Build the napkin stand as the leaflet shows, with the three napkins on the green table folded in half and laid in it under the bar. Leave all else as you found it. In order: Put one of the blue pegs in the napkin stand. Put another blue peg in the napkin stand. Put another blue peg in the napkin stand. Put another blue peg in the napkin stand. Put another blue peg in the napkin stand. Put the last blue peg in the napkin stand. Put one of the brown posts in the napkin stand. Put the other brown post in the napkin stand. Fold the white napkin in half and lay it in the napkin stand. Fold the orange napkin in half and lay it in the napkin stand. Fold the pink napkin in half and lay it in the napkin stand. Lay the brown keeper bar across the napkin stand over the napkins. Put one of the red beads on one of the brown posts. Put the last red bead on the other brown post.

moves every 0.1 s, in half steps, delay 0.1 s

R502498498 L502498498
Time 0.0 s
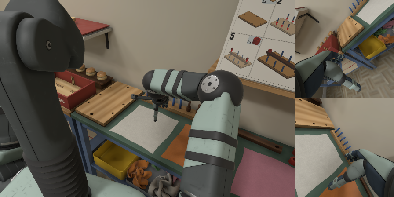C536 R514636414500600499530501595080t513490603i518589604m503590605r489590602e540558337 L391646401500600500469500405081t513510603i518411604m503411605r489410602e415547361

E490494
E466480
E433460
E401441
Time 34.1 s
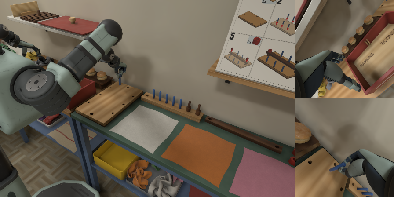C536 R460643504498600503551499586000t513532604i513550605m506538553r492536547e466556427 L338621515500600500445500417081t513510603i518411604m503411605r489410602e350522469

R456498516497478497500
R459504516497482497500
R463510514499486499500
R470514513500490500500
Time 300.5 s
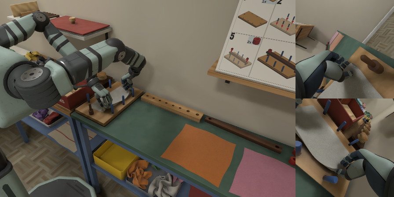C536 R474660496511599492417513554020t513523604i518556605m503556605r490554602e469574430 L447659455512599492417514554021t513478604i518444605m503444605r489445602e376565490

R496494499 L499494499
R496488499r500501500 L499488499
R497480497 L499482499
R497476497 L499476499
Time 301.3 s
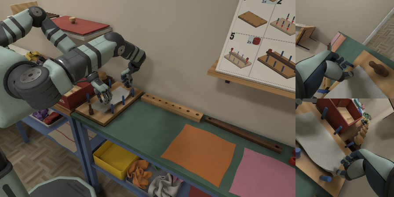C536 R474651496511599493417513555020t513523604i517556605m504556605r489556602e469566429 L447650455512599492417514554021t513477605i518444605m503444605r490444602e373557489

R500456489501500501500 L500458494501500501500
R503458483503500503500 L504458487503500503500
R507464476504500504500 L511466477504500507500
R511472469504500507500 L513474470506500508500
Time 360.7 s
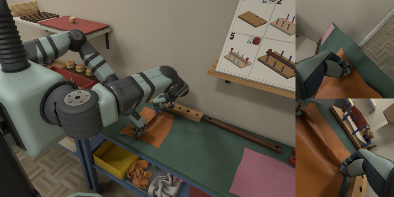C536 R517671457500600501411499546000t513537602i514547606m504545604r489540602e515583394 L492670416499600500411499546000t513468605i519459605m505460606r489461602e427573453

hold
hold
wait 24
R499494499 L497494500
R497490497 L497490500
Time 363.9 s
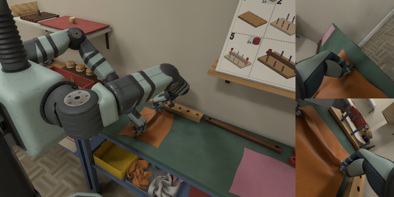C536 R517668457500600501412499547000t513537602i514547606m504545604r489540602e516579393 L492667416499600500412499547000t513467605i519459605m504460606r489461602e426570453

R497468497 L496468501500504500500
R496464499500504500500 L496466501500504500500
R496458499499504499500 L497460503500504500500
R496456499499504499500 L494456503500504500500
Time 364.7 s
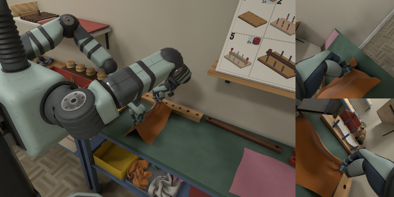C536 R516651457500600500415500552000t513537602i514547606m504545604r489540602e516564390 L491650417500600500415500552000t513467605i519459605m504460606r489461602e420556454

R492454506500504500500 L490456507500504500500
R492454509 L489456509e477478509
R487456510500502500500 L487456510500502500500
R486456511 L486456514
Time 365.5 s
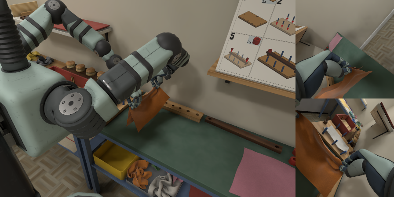C536 R512633462500600500416500555000t513537602i514547606m504545604r489540602e513554389 L486632423500600500416500555000t513467605i519459605m504460606r489461602e409544456

R475464520 L476464522
R476466522 L475466520
R478468520 L476468519
R478470517 L479470519
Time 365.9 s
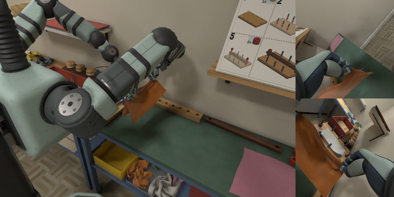C536 R507625467500600500416500555000t513537602i514547606m504545604r489540602e510551391 L481624428500600500417500555000t513467605i519459605m504460606r489461602e401539457

R479470516 L479472516
R482474513 L480474514
R483478512 L482478513
R485480510 L486480511
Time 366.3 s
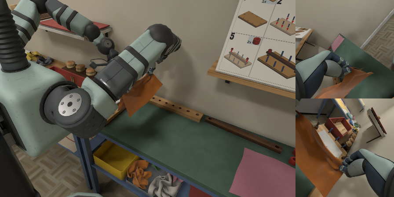C536 R503620471500600500416500555000t513537602i514547606m504545604r489540602e508550393 L477618431500600500417500555000t513467605i519459605m504460606r489461602e395536458

R487482510 L489484509
R490486507 L490486507
R492490503 L490490504
R493492502 L493492502
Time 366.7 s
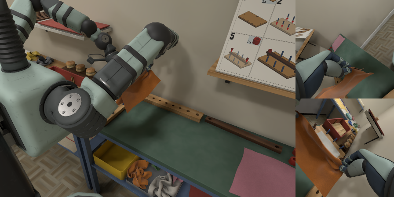C536 R501616473500600500416500555000t513537602i514547606m504545604r489540602e506549394 L475615434500600500417500555000t513467605i519459605m504460606r489461602e392534458

hold
hold
hold
hold
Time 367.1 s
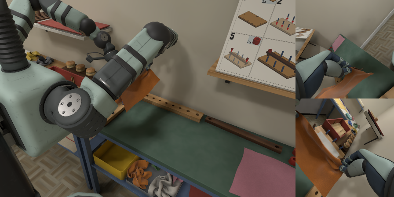C536 R501616474500600500416500555000t513537602i514547606m504545604r489540602e506549394 L474614434500600500417500555000t513467605i519459605m504460606r489461602e392534458

hold
hold
R500498497 L500500497
hold
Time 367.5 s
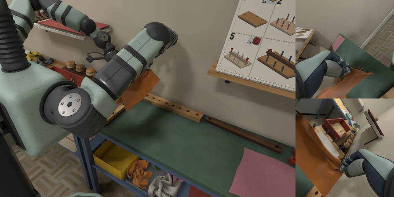C536 R501616474500600500416500555000t513537602i514547606m504545604r489540602e506549394 L474614434500600500417500555000t513467605i519459605m504460606r489461602e392534458

hold
hold
hold
hold
R499504496 L497502497
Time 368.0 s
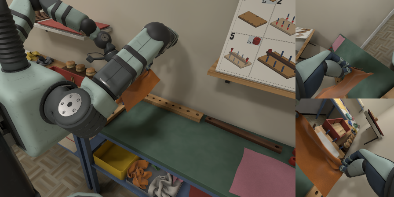C536 R501616474500600500416500555000t513537602i514547606m504545604r489540602e506549394 L475615434500600500417500555000t513467605i519459605m504460606r489461602e392534458

R499510496 L499508496
R500516494 L500514494
R501520493 L503518494
R501526493 L501524493
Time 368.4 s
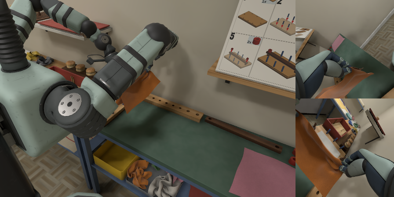C536 R501619473500600500416500555000t513537602i514547606m504545604r489540602e507550394 L475618433499600500417500555000t513467605i519459605m504460606r489461602e394535458

R503530491 L503528491
R503536489 L504534490
R503542489 L504538490e519528512
R503544489 L504538490
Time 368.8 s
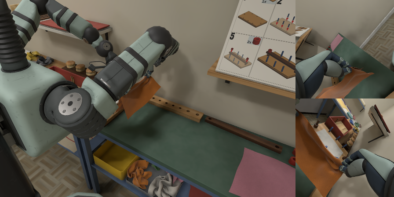C536 R502628471500600500416500555000t513537602i514547606m504545604r489540602e508553394 L476625431499600500417500555000t513467605i519459605m504460606r489461602e398540460

R504544490 L504538490
R504542490 L503538489
R503544489 L503540489
R504544487 L506538489
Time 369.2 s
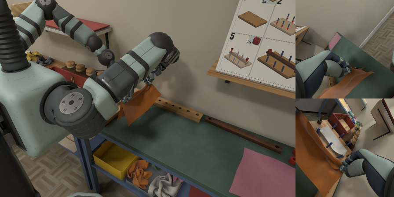C536 R503638469500600500416500555000t513537602i514547606m504545604r489540602e509558395 L477634429499600500417499555000t513467605i519459605m504460606r489461602e403545461

R505544486 L507538487
R508540486 L510536487
R510540484 L511536486
R511538483 L514534483
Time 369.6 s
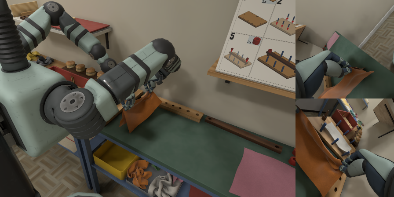C536 R506647467500600500416500555000t513537602i514547606m504545604r489540602e511563395 L480643427499600500417499555000t513467605i519459605m504460606r489461602e408550460

R514538480 L515532481
R517538480 L517532483
R515536481 L517534483
R515536481 L515532481
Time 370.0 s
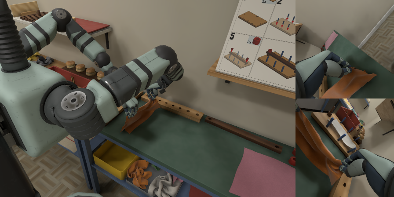C536 R509656463500600500416500555000t513537602i514547606m504545604r489540602e513568395 L484650423499600500417499555000t513467605i519459605m504460606r489461602e415556459

R515536481 L514532483
R514536480 L513532484
R512534481 L514528486
R510530484 L513524487
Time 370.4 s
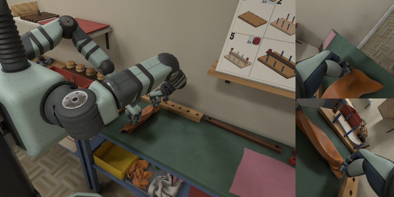C536 R513664459500600500416500555000t513537602i514547606m504545604r489540602e515574394 L488657420499600500417499555000t513467605i519459605m504460606r489461602e420562457

R507526487 L508522489
R506520491 L506520491
R503518494 L504516493
R500514497 L501512496
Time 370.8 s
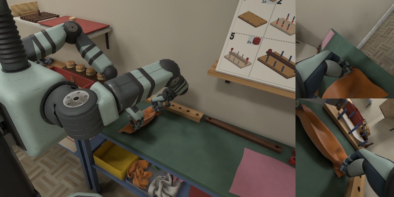C536 R515670457500600500416500555000t513537602i514547606m504545604r489540602e516578393 L490662418499600500417499555000t513467605i519459605m504460606r489461602e423566455

R497510497 L499508499
L497504500
hold
hold
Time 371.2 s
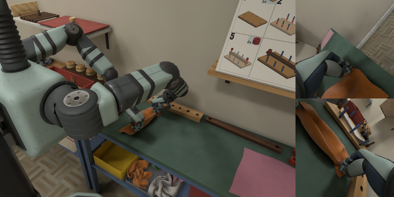C536 R515671457500600500416500555000t513537602i514547606m504545604r489540602e516579393 L490664418500600500417500555000t513467605i519459605m504460606r489461602e424567455

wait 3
L497498500
hold
hold
Rt502515493i502484494m500496498r500502500 L497498500
Rt501502499i503495498m500504500r500510501
Rt500487502i503508500m500512501r500518500
Rt500482502i503513500m500514501r500518500
Rt499480502i502515500m500512501
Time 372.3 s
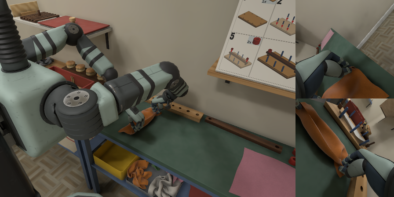C536 R515671457500600500416500555013t513528604i517552605m504555605r489555603e516580393 L490663418500600500417500555000t513467605i519459605m504460606r489461602e423567455

Rt500490500i501513499m500506500
Rt500497500i501509499
hold
Ri500499500
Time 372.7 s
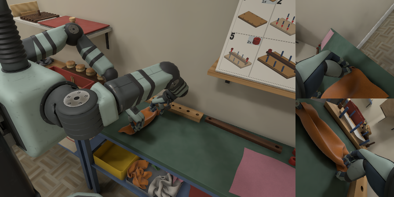C536 R515671457500600500416500555032t513518604i518565604m503561605r489561603e516580393 L490663418500600500417500555000t513467605i519459605m504460606r489461602e423567455

Ri499496501
hold
hold
Ri500498500
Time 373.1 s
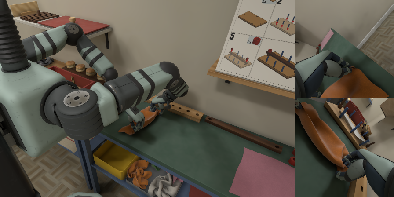C536 R515671457500600500416500555030t513518604i517562605m503561605r489561603e516580393 L490663418500600500417500555000t513467605i519459605m504460606r489461602e423567455

Ri500498500
hold
R499496499
R499490499
R497480497
R497472497i500501500
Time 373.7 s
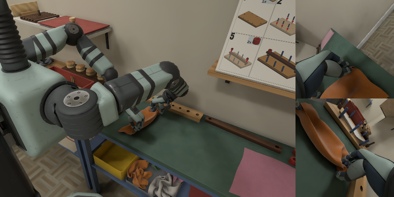C536 R515670457500600500416500555029t513518604i517560605m503561605r489561603e516578393 L490664418500600500417500555000t513467605i519459605m504460606r489461602e423567455

R499468496
R499466496
R497466497e508482491
R497470497
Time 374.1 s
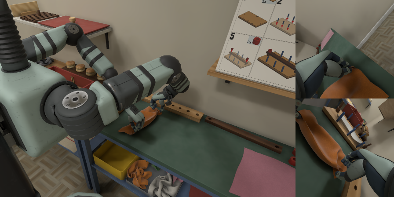C536 R515663456500600500416500555030t513518604i517561605m503561605r489561603e517572391 L490663418500600500417500555000t513467605i519459605m504460606r489461602e423567455

R497476497
R497482497
R499488499
hold
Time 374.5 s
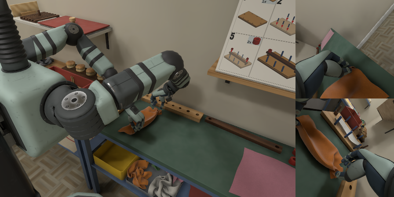C536 R515659456500600500416500555030t513518604i517561605m503561605r489561603e517568390 L490663418500600500417500555000t513467605i519459605m504460606r489461602e423567455

hold
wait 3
R494496500
hold
hold
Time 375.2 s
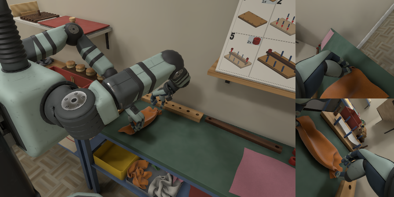C536 R515658456500600500416500555030t513518604i517561605m503561605r489561603e517568390 L490663418500600500417500555000t513467605i519459605m504460606r489461602e423567455

hold
L499492501e493504507
L497484503e493500507
R497498500 L494478506e492490506
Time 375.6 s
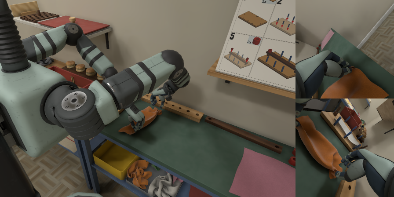C536 R515658456500600500416500555030t513518604i517561605m503561605r489561603e517568390 L490662418500600500417500555000t513467605i519459605m504460606r489461602e422567456

L496472507e490482504
L496466507e489476503
L497458511
L496452513
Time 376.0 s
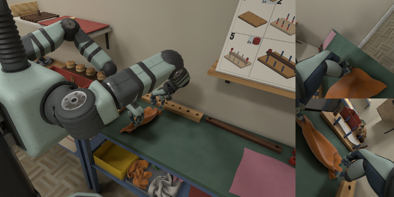C536 R515658456500600500416500555030t513518604i517561605m503561605r489561603e517568390 L490655420500600500417500555000t513467605i519459605m504460606r489461602e420561457

L495446514
L495444517
L496440521
L496440521
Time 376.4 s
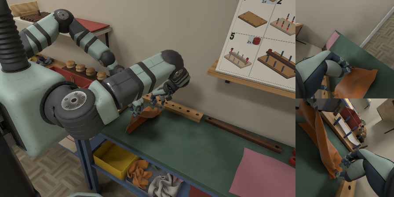C536 R515658456500600500416500555030t513518604i517561605m503561605r489561603e517568390 L489643424500600500417500555000t513467605i519459605m504460606r489461602e415553457

L496440521
L497442523
L499442524
L499442527
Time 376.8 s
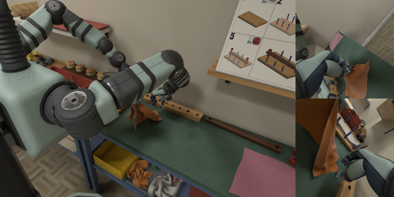C536 R515658456500600500416500555030t513518604i517561605m503561605r489561603e517568390 L489630429500600500417500555000t513467605i519459605m504460606r489461602e410545457

L500444528
L500444528
L499444530
L500444531
